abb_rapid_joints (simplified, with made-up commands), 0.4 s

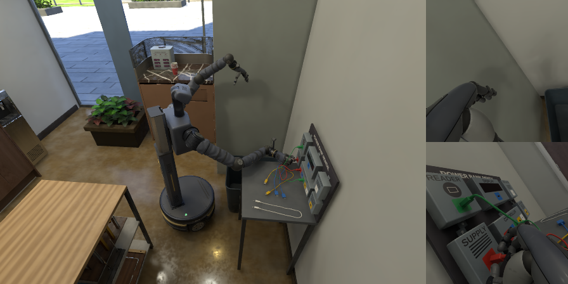R joints 51 34 -50 57 -41 -88 164, 696 -536 86, 77 -63 -13, -56 -75 35, 12, tips 17 28 106, 17 67 107, 6 43 67, -10 40 63, -22 40 57. L joints 126 14 -79 55 83 -98 41, 604 85 449, 0 0 -100, -100 0 0, 96, tips 15 12 123, 21 -106 124, 4 -106 125, -13 -107 122, -28 -104 102. Torso joints 567. Base. Camera -274 -1276 1142, 32 71 -63, 90 -43 -3
T_ROB_R: MoveAbsJ [50.9,33.8,-50.1,57.4,-40.9,-88.3,164.0], v10, fine, tool0;
T_ROB_R: g_MoveTo 11.9;
T_ROB_R: Set_thumb [16.9,27.9,106.4];
T_ROB_R: Set_index [17.4,66.7,107.4];
T_ROB_R: Set_middle [6.4,43.0,67.4];
T_ROB_R: Set_ring [-9.6,39.9,63.0];
T_ROB_R: Set_little [-21.5,39.9,56.5];
T_ROB_L: MoveAbsJ [126.3,13.9,-79.4,55.3,83.5,-98.2,41.0], v10, fine, tool0;
T_ROB_L: g_MoveTo 96.0;
T_ROB_L: Set_thumb [15.0,12.0,123.1];
T_ROB_L: Set_index [21.1,-105.6,124.2];
T_ROB_L: Set_middle [4.0,-106.2,125.3];
T_ROB_L: Set_ring [-12.5,-106.9,121.5];
T_ROB_L: Set_little [-28.1,-104.4,102.2];
Set_torso [567.5];
Set_base [0.0,0.0,0.0];

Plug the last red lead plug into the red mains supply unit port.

T_ROB_R: MoveAbsJ [51.0,33.7,-50.0,57.2,-40.8,-88.2,163.9], v20, fine, tool0;
T_ROB_R: g_MoveTo 18.0;
T_ROB_R: Set_thumb [16.6,25.0,105.6];
T_ROB_R: Set_index [16.4,69.7,107.4];
T_ROB_R: Set_middle [6.5,44.1,79.7];
T_ROB_R: Set_ring [-9.6,40.7,66.8];
T_ROB_R: Set_little [-21.5,39.9,58.5];
T_ROB_L: MoveAbsJ [126.2,13.5,-79.5,54.8,83.4,-98.1,40.8], v10, fine, tool0;
